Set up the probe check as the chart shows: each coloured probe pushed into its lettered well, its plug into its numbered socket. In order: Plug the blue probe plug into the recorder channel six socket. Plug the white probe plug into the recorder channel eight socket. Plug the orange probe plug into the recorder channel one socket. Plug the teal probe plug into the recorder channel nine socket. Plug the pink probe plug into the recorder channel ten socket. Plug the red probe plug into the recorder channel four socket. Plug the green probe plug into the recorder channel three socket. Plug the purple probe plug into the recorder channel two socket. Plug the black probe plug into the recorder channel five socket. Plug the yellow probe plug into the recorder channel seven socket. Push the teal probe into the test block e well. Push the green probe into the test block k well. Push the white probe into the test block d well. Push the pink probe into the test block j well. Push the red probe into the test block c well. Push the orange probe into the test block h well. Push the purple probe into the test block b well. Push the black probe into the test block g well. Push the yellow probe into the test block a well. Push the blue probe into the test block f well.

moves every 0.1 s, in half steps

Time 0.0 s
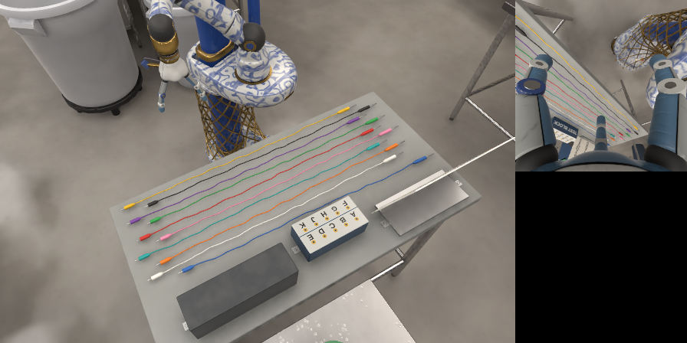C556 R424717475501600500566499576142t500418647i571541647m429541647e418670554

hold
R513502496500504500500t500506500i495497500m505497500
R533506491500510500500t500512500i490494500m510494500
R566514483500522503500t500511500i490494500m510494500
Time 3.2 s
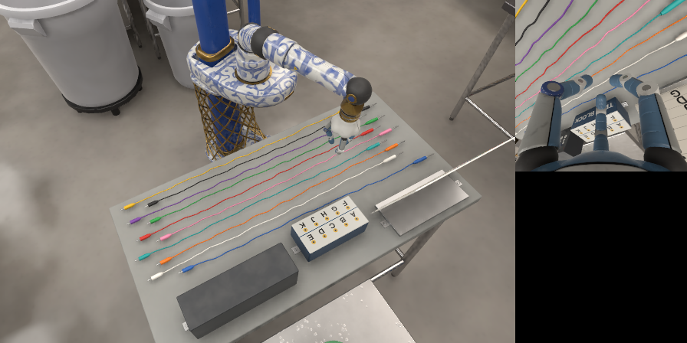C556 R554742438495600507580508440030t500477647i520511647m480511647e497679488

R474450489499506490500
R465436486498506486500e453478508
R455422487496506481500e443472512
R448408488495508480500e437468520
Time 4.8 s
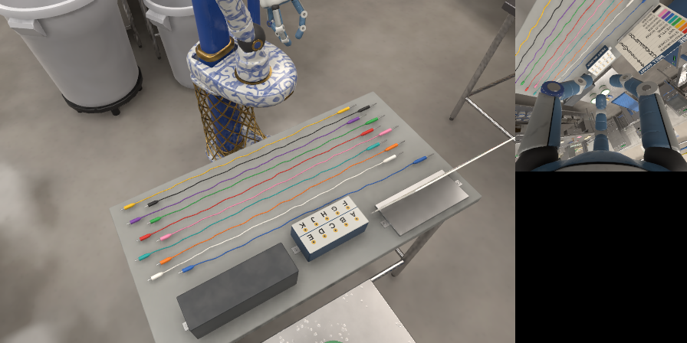C556 R511652462530589466566455440030t500477647i520511647m480511647e457647535

R522454580488498517500e544470579
R537474572494498520500e553474568
R547496560498496521500e563478556
R551516546503496524500e569484542
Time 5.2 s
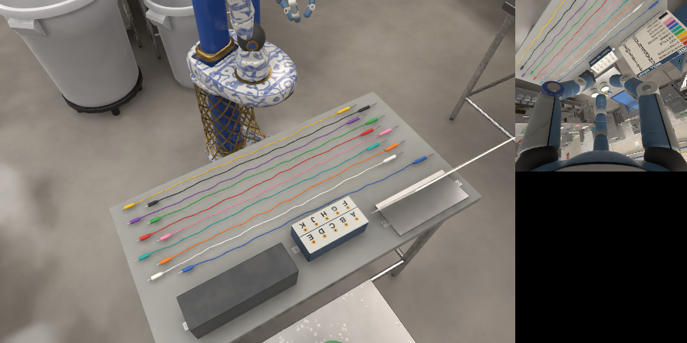C556 R519648476518591462573462444030t500477647i520511647m480511647e467642550

R553532530508498523500e573490525
R553544516512498522500e573494511
R548556505516498520500e571498497
R541564497519498521500
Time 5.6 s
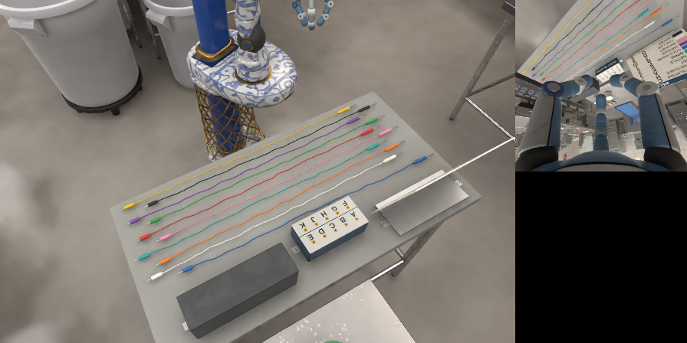C556 R529658480503595470579479442030t500477647i520511647m480511647e482640553

R534568490521498516500
R527570485522498512500
R518568481524500511500e538508465
R512564481524500508500e527508459
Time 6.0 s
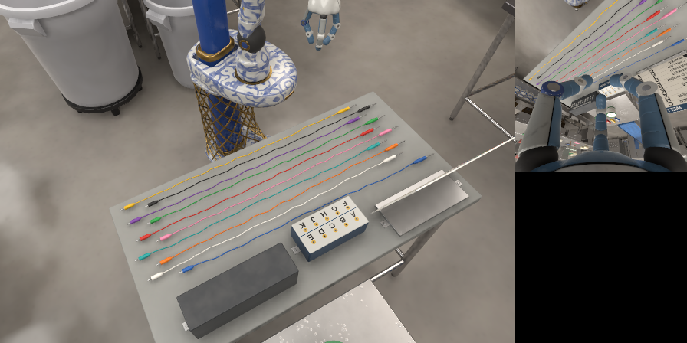C556 R535672477494599485581496441030t500477647i520511647m480511647e493641547

R505562479524500505500e520510457
R502556482521500502500e517510462
R501546486518502502500e511508468
R498538489515502502500e507508472
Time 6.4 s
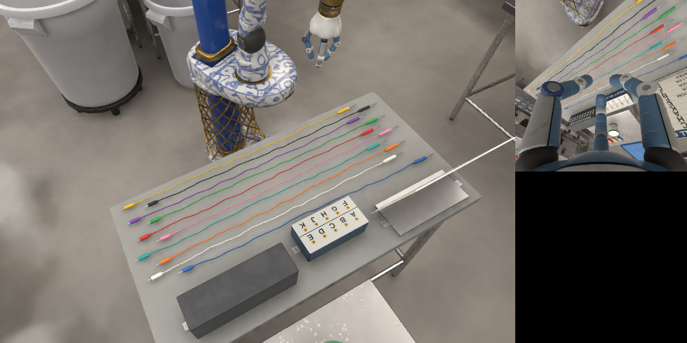C556 R535683474492600500580507441030t500477647i520511647m480511647e497643539

R497532491513500499500e504506477
R497524494510500499500e501506483
R497514497507502499500
R500506497
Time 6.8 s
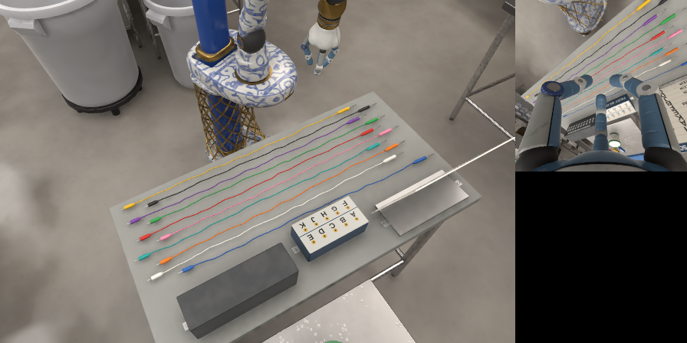C556 R535688473492599507580510441030t500477647i520511647m480511647e497644535

R499502499
hold
hold
hold
B500499499
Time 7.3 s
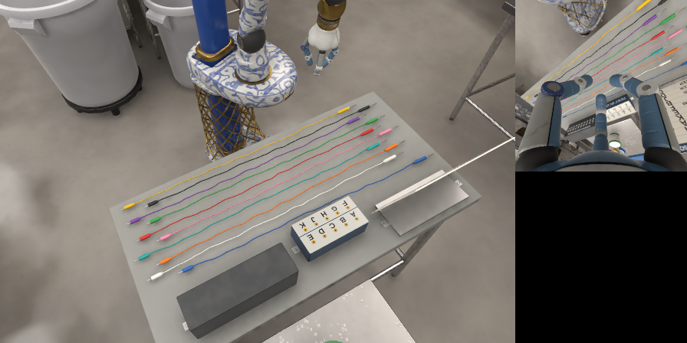C556 R535688473493599507580510441030t500477647i520511647m480511647e497644535

B500495497
B501487494
B501479489
R499500496 B501472485
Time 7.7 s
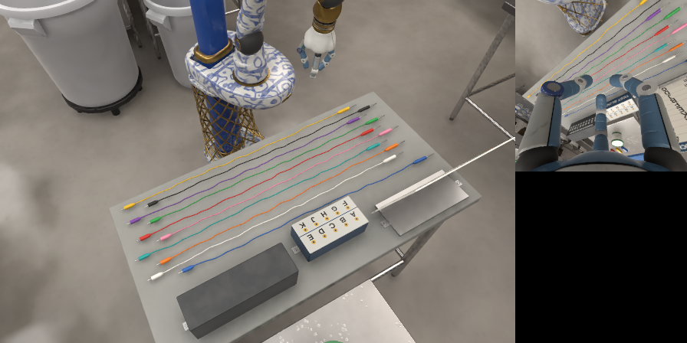C556 R530688468493599507579510439030t500477647i520511647m480511647e494644531

B501466481
B501460478
B501453475
B501448472
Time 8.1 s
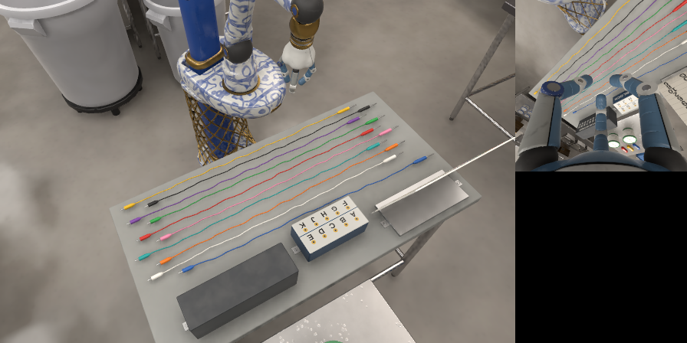C556 R513688452493599508575510434030t500477647i520511647m480511647e481644517

B502445470
B502443469
B501440468
B501439467
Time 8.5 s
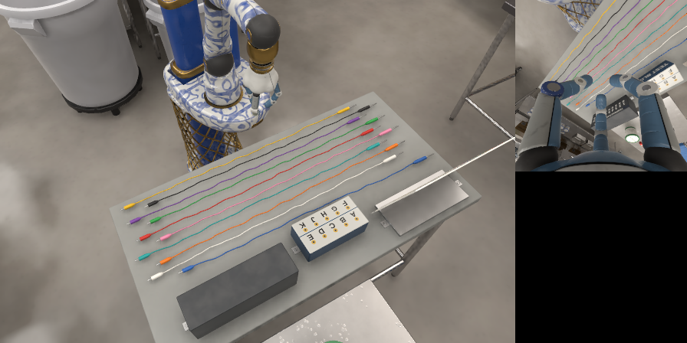C556 R487688430494599508569510428030t500477647i520511647m480511647e461644498

B501439467
B501441468
B501443470
B502447471
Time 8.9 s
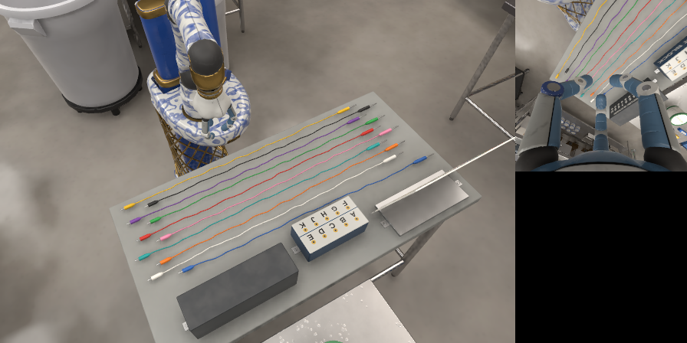C556 R458688411495599509562510422030t500477647i520511647m480511647e438644480

B502451473
B501456476
B501461480
B501468483
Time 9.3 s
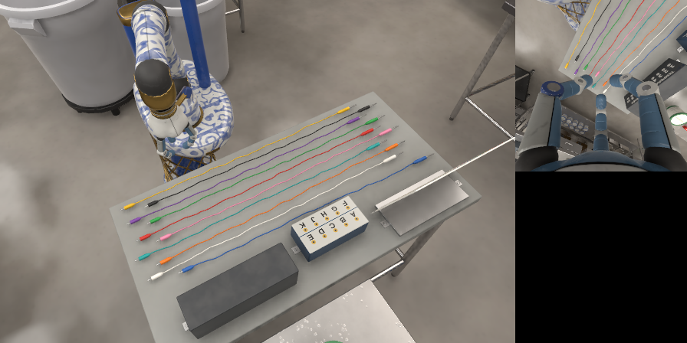C556 R434688397495599509556510418030t500477647i520511647m480511647e420644468

B501475487
B501483491
B500491495
hold
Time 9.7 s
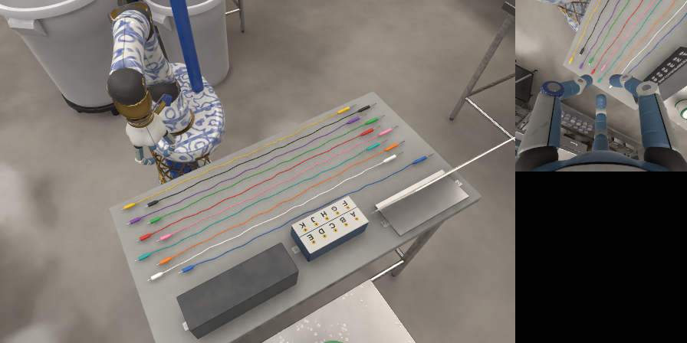C556 R425688392496599509554510416030t500477647i520511647m480511647e412644464

hold
hold
hold
hold
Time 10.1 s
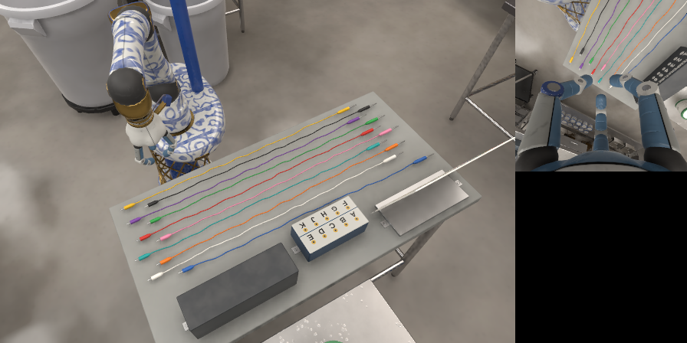C556 R424688392496599509553510416030t500477647i520511647m480511647e412644464

hold
R503524486
R507552472
R512580457
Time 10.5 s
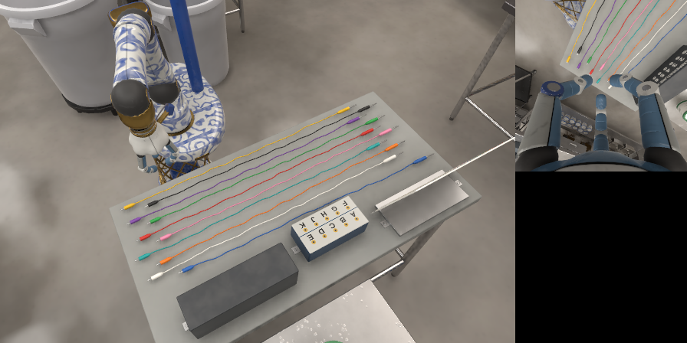C556 R426695389495599510553511416030t500477647i520511647m480511647e412645462

R515600445
R516612438
R517618436
R515618437
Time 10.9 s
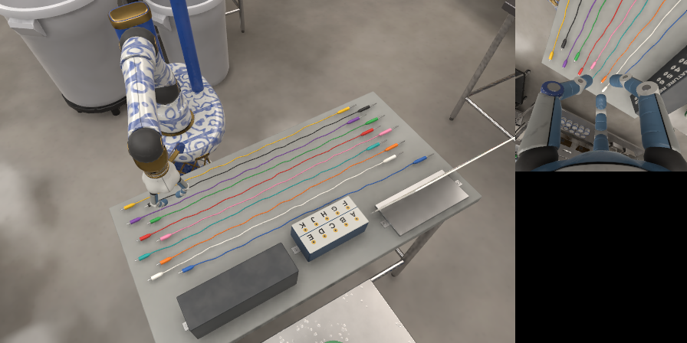C556 R429719376495599510553511416030t500477647i520511647m480511647e415651450

R515618437
R517618436
R517616436
R515614437
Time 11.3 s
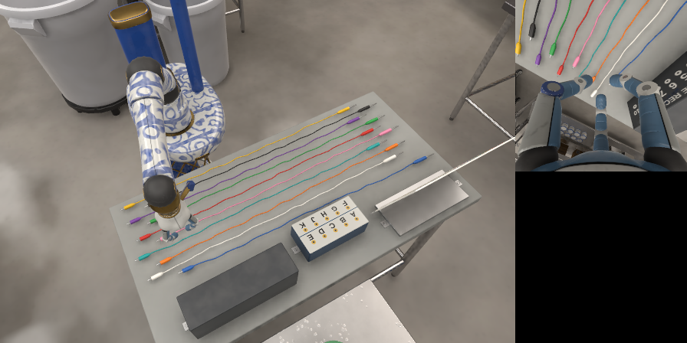C556 R432743362495599511553512416030t500477647i520511647m480511647e419662435

R514608441
R507590452
R503570465
R495552474
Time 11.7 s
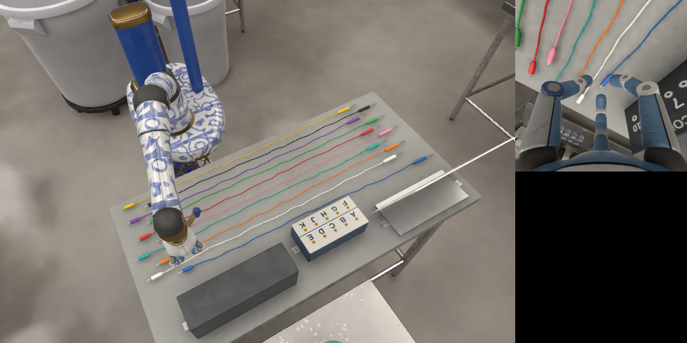C556 R434761353495599510553511416030t500477647i520511647m480511647e421675424

R492542483
R493524490
hold
R500500500
hold
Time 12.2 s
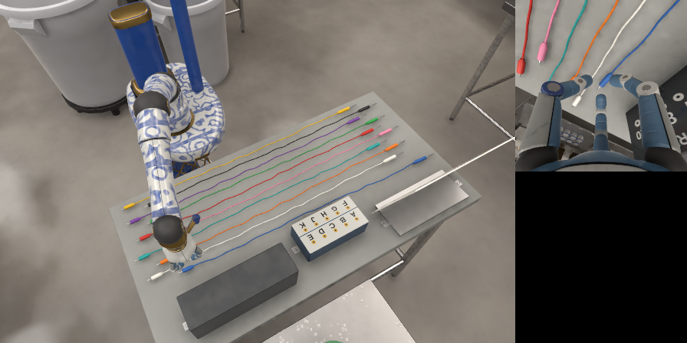C556 R432765351495599509553510416030t500477647i520511647m480511647e421678421

R501502499
R505518490
R506536480500498500500
R508546479
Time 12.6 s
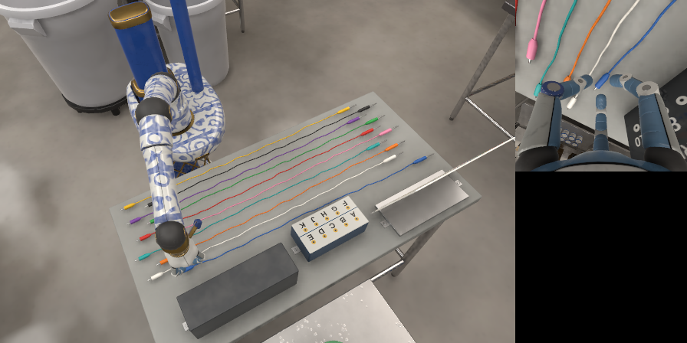C556 R433770348495599510554511417030t500477647i520511647m480511647e421682419

R505542485500498500500
R503536492
R500530497t500501499i499499499m501499499
R500522500t500505498i494497498m506497498
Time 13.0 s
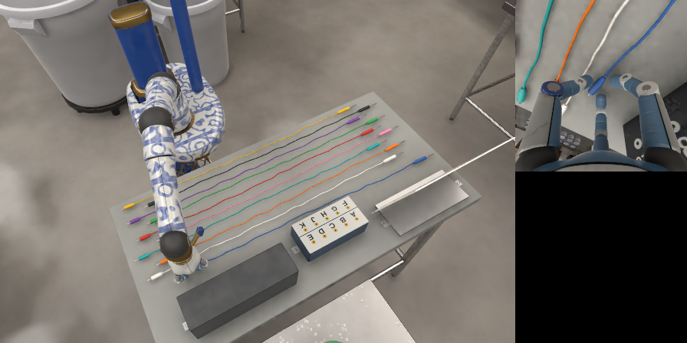C556 R434777347495599510555511417030t500477647i520511647m480511647e422688416

R499514501t500503500i497499500m503499500
R499508501t500504500i496498500m504498500
R500508503t500503501i497499501m502499501
Rt500504501i497498501m503498501
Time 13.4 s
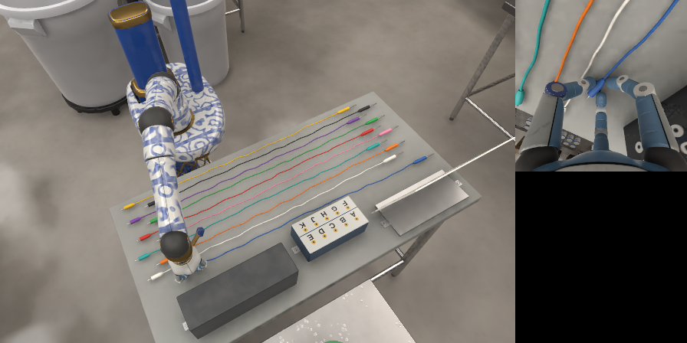C556 R434778347495599509555510417018t500482647i515509646m485508646e422688416

Rt500504500i497498501
Rt500505500i497498501m503499501
Rt500500499i496498500m499501500
Rt500510495i490494494m510494494
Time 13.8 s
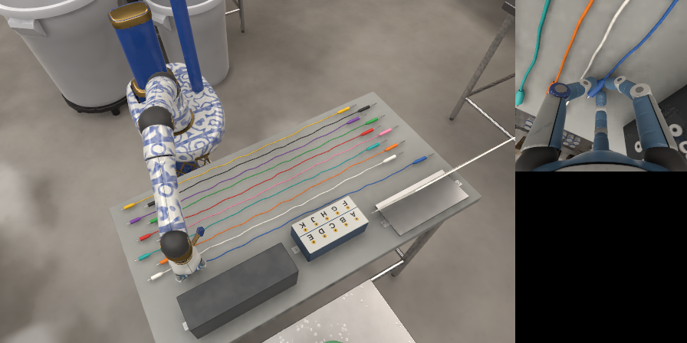C556 R434778347496600509555510417015t500484647i512507647m486508646e422688416

R499510501t500519489i479488485m521488485
Rt500526484i473484478m528483478
Ri478484482m521485483
Rt500525485i481483484m519484484
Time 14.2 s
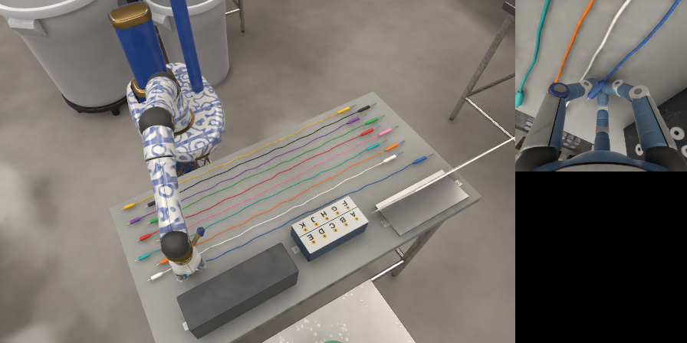C556 R434779347495599509555510417005t500486645i506507643m494507643e422688416

Rt500524486i482483484m518483485
hold
hold
R501482501499492499500i482482484m517482484
R506460503497480500500
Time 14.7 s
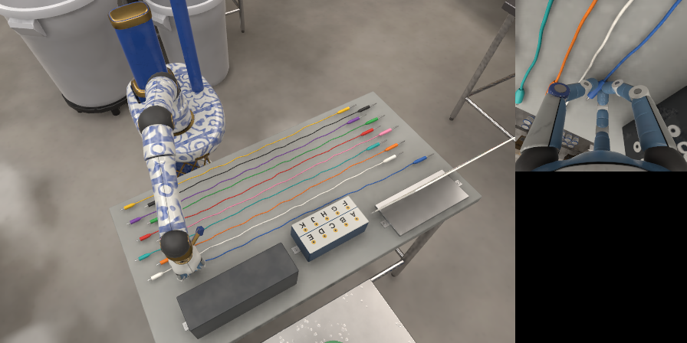C556 R434776347495600509558510419005t500486646i506507643m494507643e422687416

R512456508496468498500t500525485i483481484m517481484
R519470509494458497500
R521482508493452498500
R522488509493448498500
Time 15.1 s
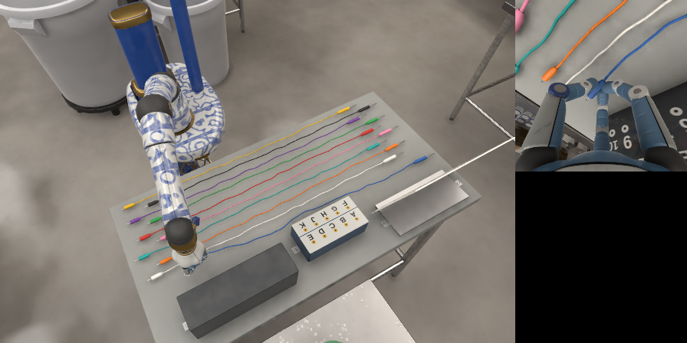C556 R437771348495600503577506437005t500486646i506507643m494506643e422680420

R525492512493446498500t500525485i484481484m516481484
R525494512493446498500
R526496514493446498500
R528498515493446498500
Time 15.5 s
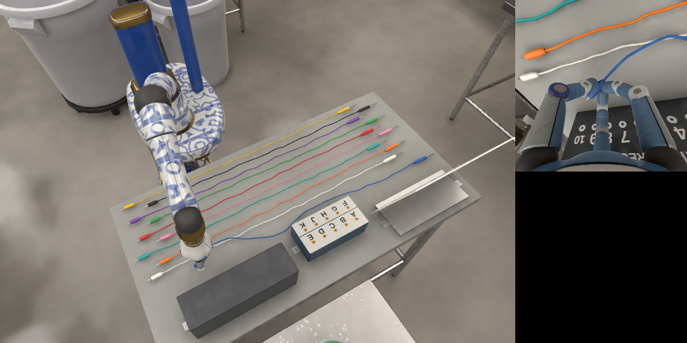C556 R443770351496600496596503471005t500486646i506506643m494506643e422675424

R526496514492448497500i485481485m515480485
R526496514492448497500
R528498512492446497500
R526498511493446498500
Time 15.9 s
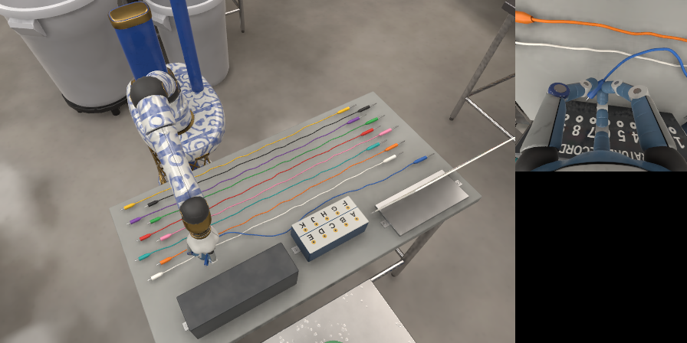C556 R450769353501599488599501515005t500486646i506506643m494506643e420671426

R525498507493446498500i486481485m513480485
R524500502493448498500
R526502495494456497500
R527502488494464497500t500526484i487481486
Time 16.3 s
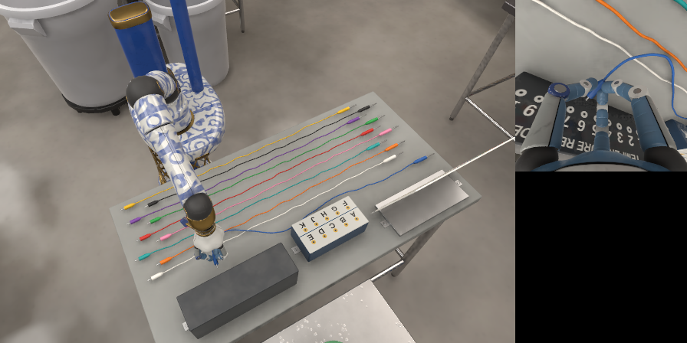C556 R455769353506599485588502548005t500486646i506506643m494506643e418670426

R528504477496474498500
R525506468499484499500m512479486
R518506475499492499500
R508502488i488480487m511479486
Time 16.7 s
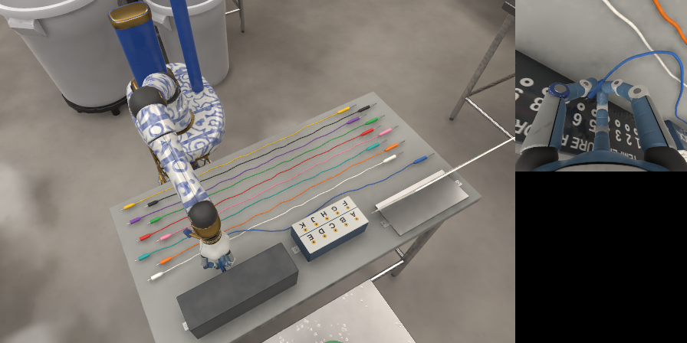C556 R460771348509598484582502557005t500486646i506506643m494506643e419675423

R502498496
hold
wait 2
R500498500t500526483i489480487m510478486
hold
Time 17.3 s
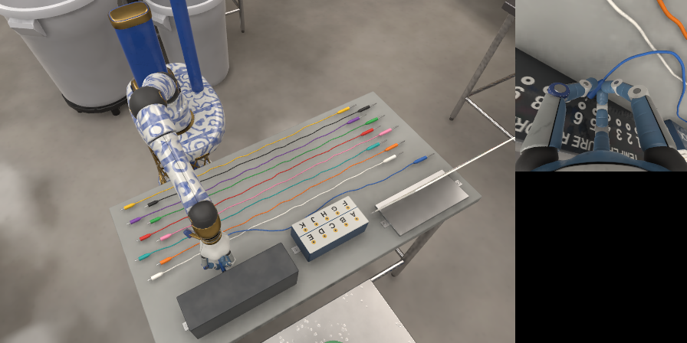C556 R460770348509598484582502557005t500485646i506506644m494506644e419676422

R502496496
R505492490
R508492488t500527483i490480488m509479487
R509500489
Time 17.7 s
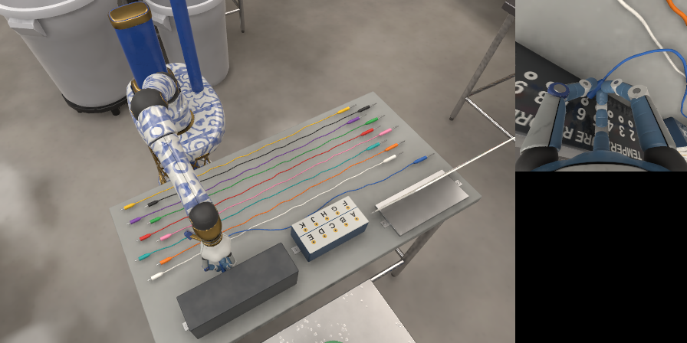C556 R461769346509598484582502557005t500485646i506505644m494505644e419677422

R507502490
R505498490497500500500
R502496493
hold
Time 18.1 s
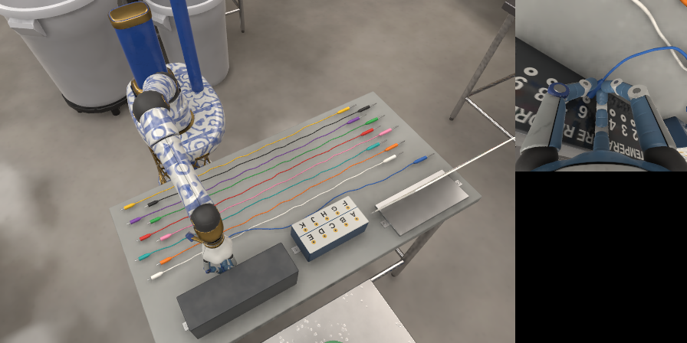C556 R462769344509598483582503557005t500485646i507505644m494505644e420678421

hold
R500498497499500499500
R501496499t500533477i485478483m514477483
R501492499496500498500t500534475i484477482m515476481
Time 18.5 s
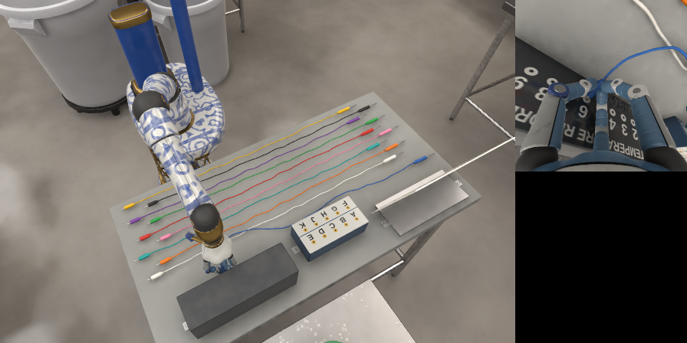C556 R462769344509598483582502557005t500485646i506505644m494505644e420678421

R502490496493500495500t500532477
R502488496490500495500
R503486494490500495500i485477482
R505490493493500495500m514475481
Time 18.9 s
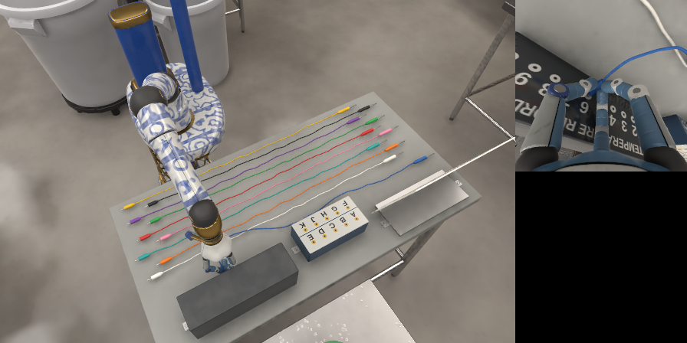C556 R462768344511597478582503557004t500485646i507505644m495506644e419676423

R505494490
R503496492496500498500
R505496493
R504496496496500498500
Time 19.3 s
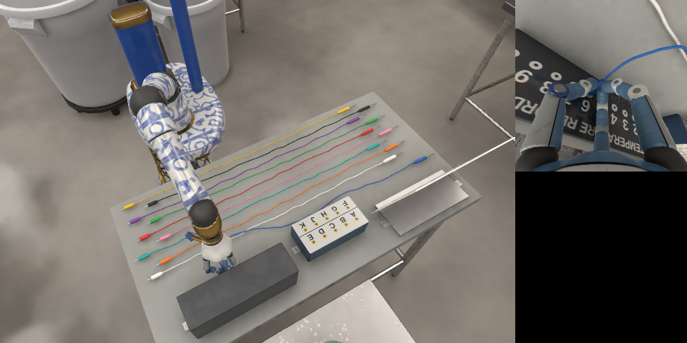C556 R462768343512597477582503557004t500486645i507505644m495506644e419675423

R503496497
hold
hold
Rt500519489i491486491m510487490
R501498499t500502499i499499499m501498499
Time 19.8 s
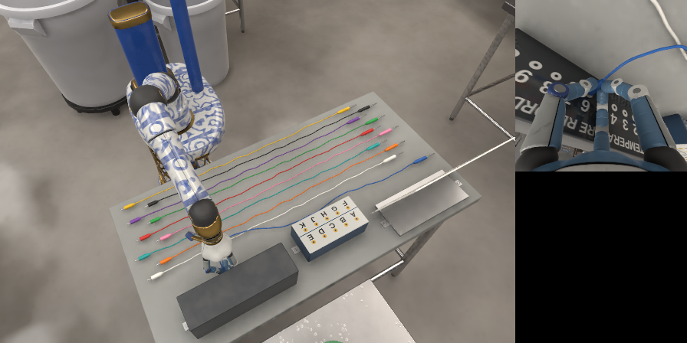C556 R462768343512596476582504557005t500485646i507505644m495506644e419675423

Rt500499500i501500500m499500500
Rt500499500i501501500m498501500
Rt500499500i502500500m498501500
Rt500498500i502501500m497502500
Rt500497499i503501499m496502500
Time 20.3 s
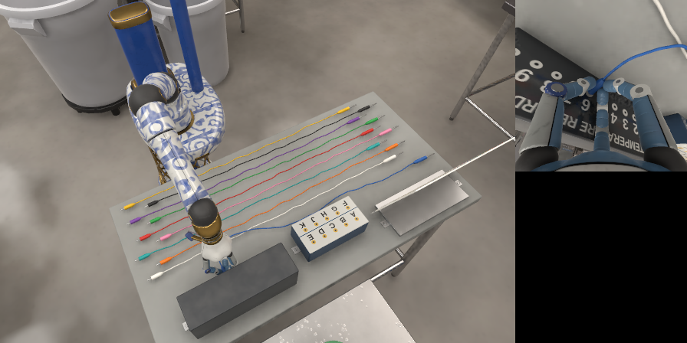C556 R462767343513596475582504557010t500482646i509507644m494507643e419675423

Ri503501500m495502501
Rt500499500i502500500m495502501
R501500499499500499500t500502500m495502501
R500504500488500492500i499500500m494502501
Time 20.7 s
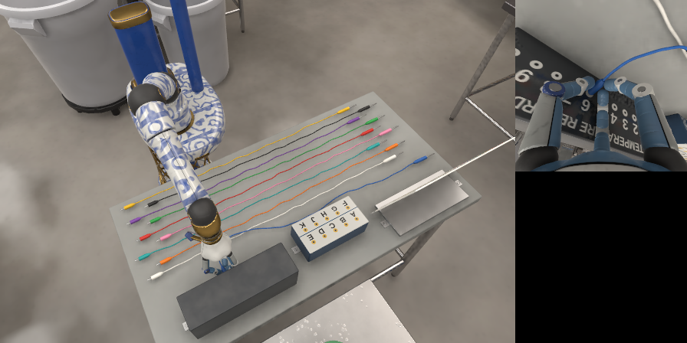C556 R462768343514595474582504557013t500481646i511507644m492508643e418674423

R500506503478500488500
R498504504482502489500
Ri500499500m501500500
Rm503499500
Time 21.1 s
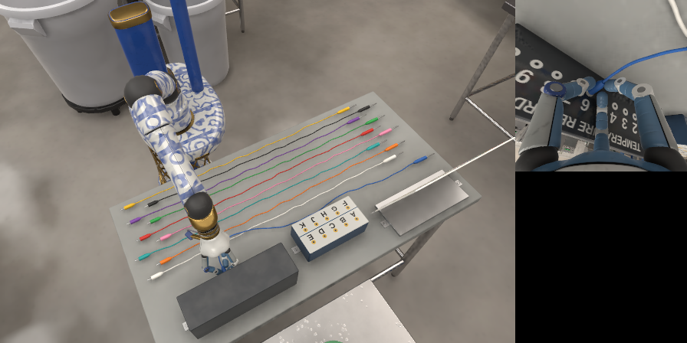C556 R462768343519591464583505556015t500482645i511508644m488509644e416670426

Rt500498501i505501503m497500502
Rm499498503
Rm500498502
Ri502501501
Rm504497500
